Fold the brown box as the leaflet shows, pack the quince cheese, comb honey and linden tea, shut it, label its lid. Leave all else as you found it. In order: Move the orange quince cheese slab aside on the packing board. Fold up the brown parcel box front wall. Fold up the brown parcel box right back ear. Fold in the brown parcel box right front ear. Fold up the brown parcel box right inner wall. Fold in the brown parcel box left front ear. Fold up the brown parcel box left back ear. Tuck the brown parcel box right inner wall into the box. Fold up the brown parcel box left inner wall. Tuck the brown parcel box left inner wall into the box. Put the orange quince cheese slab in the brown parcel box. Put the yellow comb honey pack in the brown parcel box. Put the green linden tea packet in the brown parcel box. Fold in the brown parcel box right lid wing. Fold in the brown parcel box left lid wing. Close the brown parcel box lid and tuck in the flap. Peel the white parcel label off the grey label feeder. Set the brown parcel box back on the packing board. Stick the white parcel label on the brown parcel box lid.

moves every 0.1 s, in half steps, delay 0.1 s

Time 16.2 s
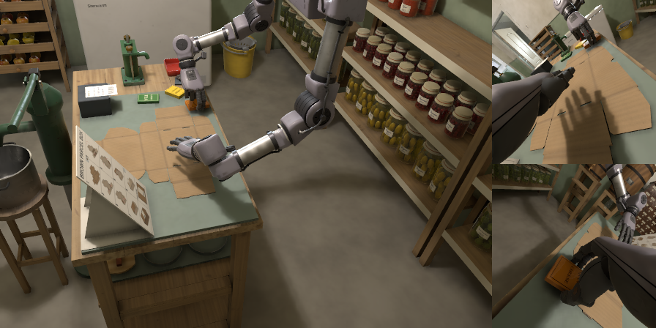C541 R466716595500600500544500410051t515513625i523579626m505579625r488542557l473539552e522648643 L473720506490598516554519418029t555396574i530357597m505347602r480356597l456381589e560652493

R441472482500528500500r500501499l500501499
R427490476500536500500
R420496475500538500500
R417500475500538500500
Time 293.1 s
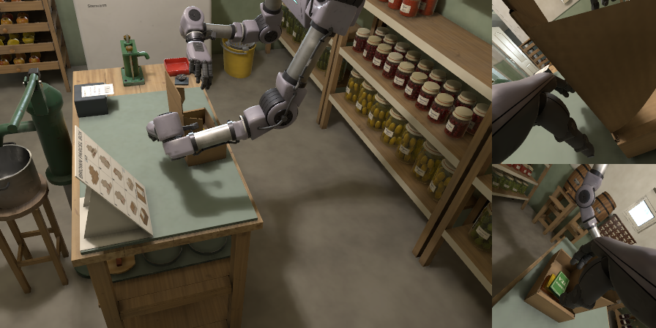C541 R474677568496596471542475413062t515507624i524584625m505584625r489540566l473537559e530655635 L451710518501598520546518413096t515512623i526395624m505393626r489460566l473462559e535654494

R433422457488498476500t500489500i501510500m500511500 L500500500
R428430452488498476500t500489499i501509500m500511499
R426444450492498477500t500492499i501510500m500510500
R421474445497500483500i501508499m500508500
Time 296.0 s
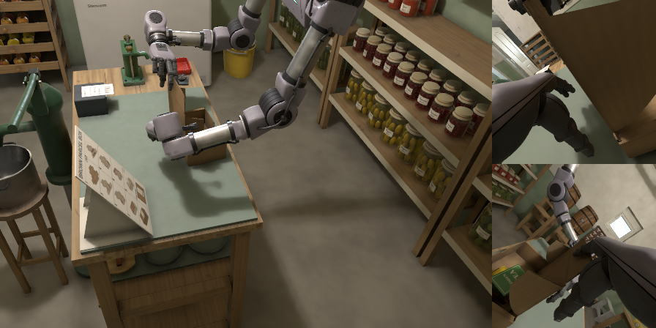C541 R448672548496587452547459422096t515488623i526606624m505607625r489540566l473537559e507654614 L450710518501598520546518413096t515512623i526395624m505393626r489460566l473462559e535654494

R504504501485500537500
R504504501487500535500
R501506501485500534500i500498501
R501508501484502535500m500498501
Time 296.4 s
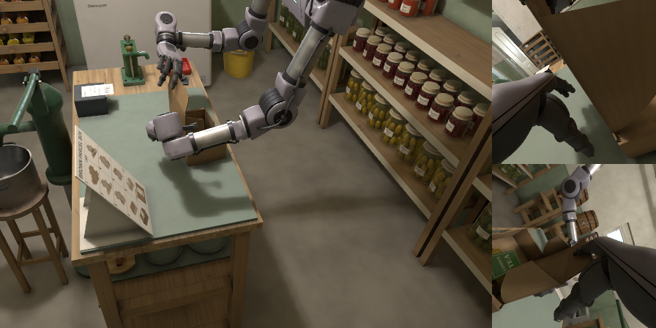C541 R448672548475578442557464426096t515488623i526607624m505608625r489540566l473537559e515656618 L450710518501598520546518413096t515512623i526395624m505393626r489460566l473462559e535654494

R503508500484502538500i500497501
R503510500485502537500i500497501m500497501
R501510501485502537500i500497501m500496501
R501510501485500537500
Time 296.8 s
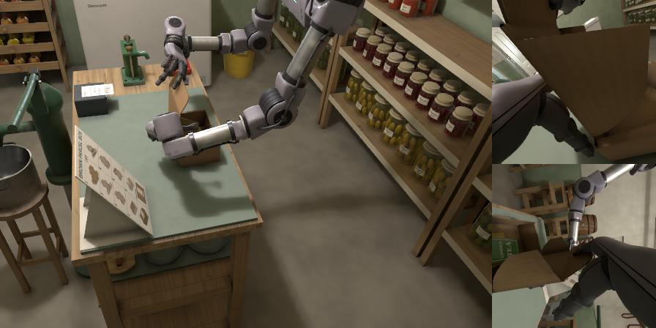C541 R448672548458562434565470430096t515488623i526607624m505609625r489540566l473537559e522657621 L450710518501598520546518413096t515512623i526395624m505393626r489460566l473462559e535654494

R501512501487500538500i500497501m500495501
R500512500485500537500i500497501
R501512501485502537500i500497501
R501512501485502537500i500497501m500496501
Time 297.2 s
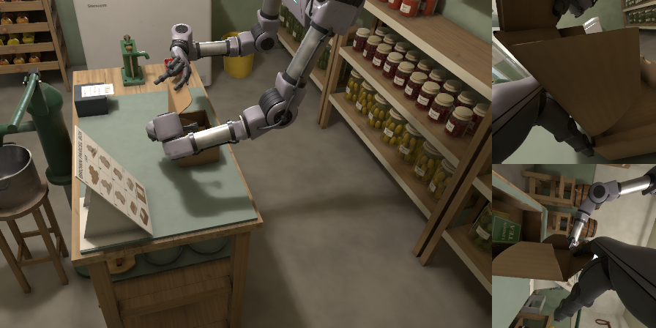C541 R448673548445542428572480433096t515488623i526606624m505607625r489540566l473537559e529658622 L450710518501598520546518413096t515512623i526395624m505393626r489460566l473462559e535654494

R501512501485500537500
R500510500485500537500
R500512500485500537500
R501512501485500537500i500501500
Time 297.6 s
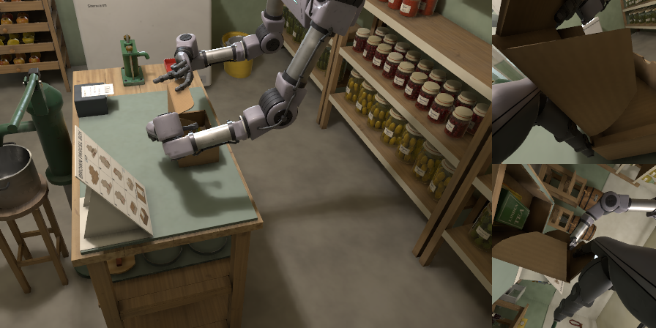C541 R448673548437518425575491434096t515488623i526604625m505606625r489540566l473537559e534658620 L450710518501598520546518413096t515512623i526395624m505393626r489460566l473462559e535654494

R499510501485500537500m500498501
R499510501485500537500i500502500
R499510499485500537500m500499501
R499510499485500537500m500499500
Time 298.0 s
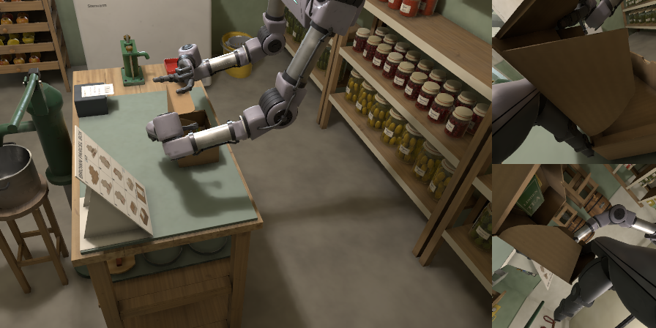C541 R448674548435493424576502435096t515488623i526605625m505605626r489540566l473537559e535659618 L450710518501598520546518413096t515512623i526395624m505393626r489460566l473462559e535654494

R497510500487500535500
R497510500485502537500m500500499
R499510499485500534500
R500506500491500523500m500501500
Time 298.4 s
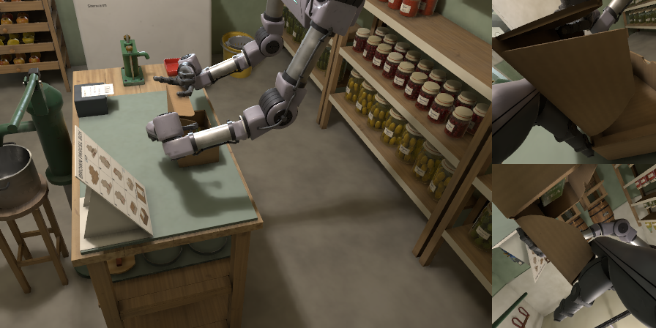C541 R448675548439469427573514433096t515488623i526604625m505605625r489540566l473537559e533659615 L450710518501598520546518413096t515512623i526395624m505393626r489460566l473462559e535654494

hold
hold
R500500500501500499500m500501500
R503498500506500486500
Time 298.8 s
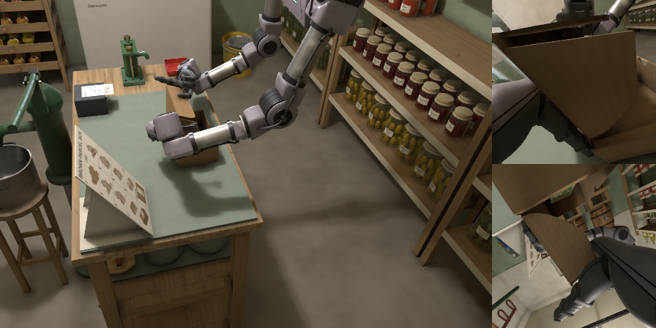C541 R448675548443460428572518433096t515488623i526604625m505606625r489540566l473537559e531659613 L450710518501598520546518413096t515512623i526395624m505393626r489460566l473462559e535654494

R504496501512500475500m500501500
R506494503515500469500
R506494503515500469500
R506494503515500469500
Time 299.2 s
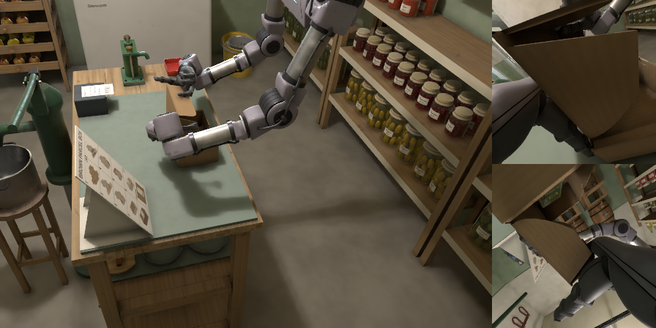C541 R449675549438475426574512434096t515488623i526604625m505606626r489540566l473537559e534659616 L450710518501598520546518413096t515512623i526395624m505393626r489460566l473462559e535654494

R506494503513500468500
R506492503513500468500
R506492503515500469500
R506492503515498469500
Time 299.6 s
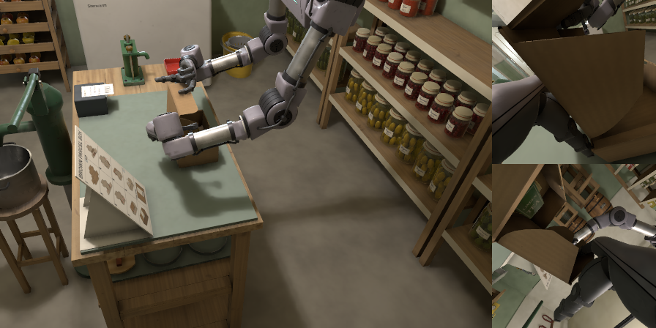C541 R450674549434497425575501434096t515488623i526604625m505606626r489540566l473537559e537659619 L450710518501598520546518413096t515512623i526395624m505393626r489460566l473462559e535654494

R506492503513498468500
R510490504513500468500
R515486507513500468500
R518484507513500468500m500501499
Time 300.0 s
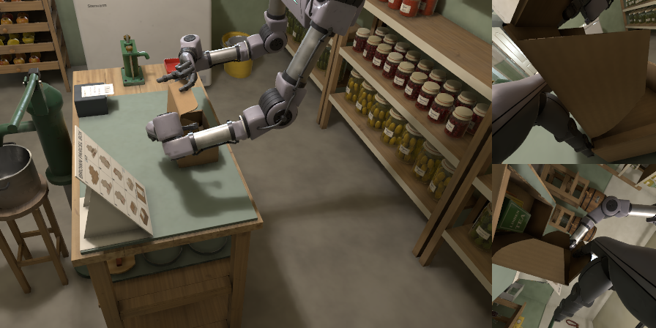C541 R451673550437521426574490434096t515488623i526604625m505606626r489540566l473537559e537658622 L450710518501598520546518413096t515512623i526395624m505393626r489460566l473462559e535654494

R521480510513498468500m500500499
R537472515512498475500
R551464520509500480500
R539474517
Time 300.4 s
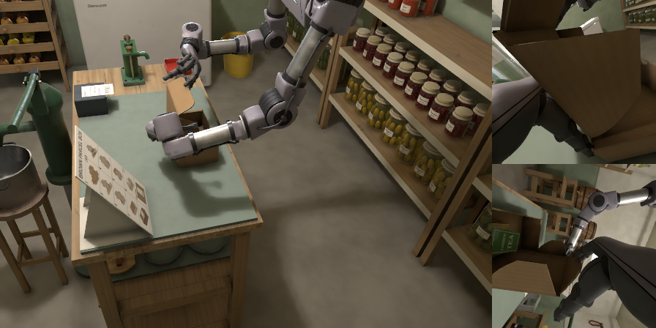C541 R457670552444541428571481433096t515488623i526604625m505606625r489540566l473537559e538657627 L450710518501598520546518413096t515512623i526395624m505393626r489460566l473462559e535654494

R514490506
hold
hold
hold
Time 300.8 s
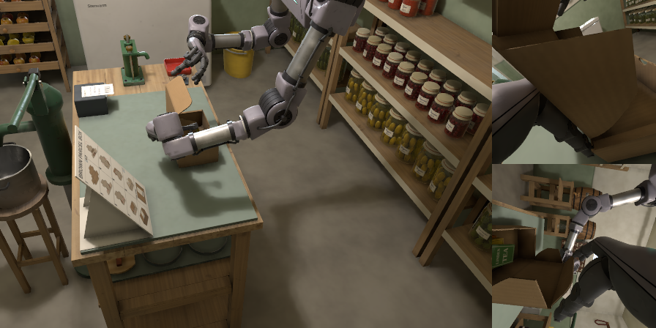C541 R462666554445545430570479432096t515488623i526604625m505606625r489540566l473537559e541656631 L450710518501598520546518413096t515512623i526395624m505393626r489460566l473462559e535654494

hold
R500500500
hold
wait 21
R492486494503512500500
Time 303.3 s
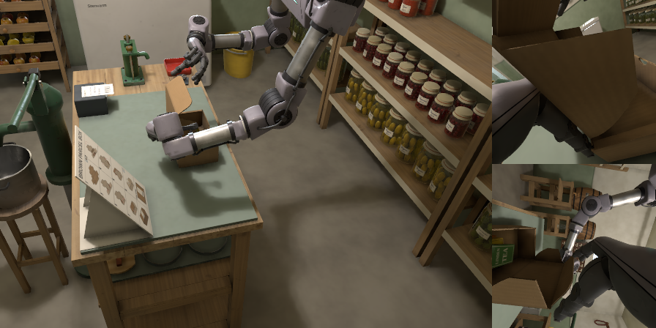C541 R462666554445545429570479432096t515488623i526604625m505606625r489540566l473537559e541656631 L450710518501598520546518413096t515512623i526395624m505393626r489460566l473462559e535654494

R480472488507526501500
R462480481508526503500
R444502477506522503500
R427520471506516503500
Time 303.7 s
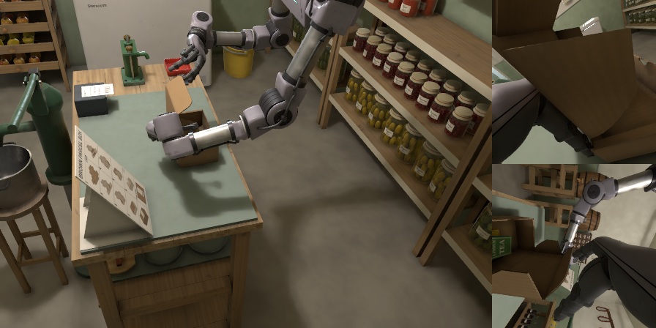C541 R457663552436547439561483422096t515488623i526604625m505606625r489540566l473537559e542657629 L450710518501598520546518413096t515512623i526395624m505393626r489460566l473462559e535654494

R420532469506512503500
R442540478504506501500
R470544487503504500500
R510544493
